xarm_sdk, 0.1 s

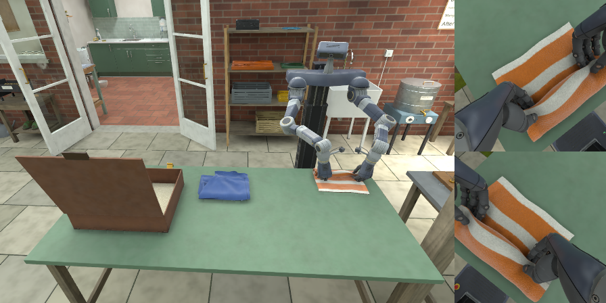R 567 -83 830, -64 16 -75, 77 15 -62, 5, tips 15 36 124, 18 56 125, 4 55 124, -12 51 122, -27 52 109. L 568 90 830, -64 -15 -75, -77 17 62, 8, tips 15 -36 124, 21 -58 125, 4 -58 124, -13 -55 122, -28 -55 110. Base. Camera 1811 -606 1744, -85 -5 -52, -5 100 -2
right.set_servo_cartesian([567.3, -83.4, 829.9, -140.5, -12.6, 90.8])
right.set_gripper_position(42)
right.move_thumb(15.4, 35.6, 124.3)
right.move_index(18.3, 55.7, 125.4)
right.move_middle(4.1, 55.0, 123.7)
right.move_ring(-12.4, 51.3, 122.3)
right.move_little(-27.1, 52.1, 109.1)
left.set_servo_cartesian([568.3, 89.7, 830.2, 140.4, -12.7, -91.9])
left.set_gripper_position(68)
left.move_thumb(15.2, -35.5, 124.0)
left.move_index(20.6, -58.3, 124.6)
left.move_middle(4.1, -58.2, 124.3)
left.move_ring(-12.8, -55.2, 122.1)
left.move_little(-27.9, -55.0, 109.5)
base.move(0.0, 0.0, 0.0)

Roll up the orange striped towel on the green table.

right.set_servo_cartesian([564.0, -84.3, 824.9, -140.3, -12.7, 90.6])
right.set_gripper_position(0)
right.move_thumb(18.8, 66.8, 110.0)
right.move_index(19.4, 37.7, 117.5)
right.move_middle(4.5, 49.8, 121.3)
right.move_ring(-12.2, 50.5, 122.0)
right.move_little(-27.5, 52.6, 109.1)
left.set_servo_cartesian([564.3, 90.0, 825.5, 140.1, -12.6, -91.8])
left.set_gripper_position(0)
left.move_thumb(18.6, -64.6, 110.8)
left.move_index(19.9, -42.8, 118.3)
left.move_middle(4.1, -51.4, 122.1)
left.move_ring(-12.5, -54.5, 121.3)
base.move(0.1, 0.0, 0.0)
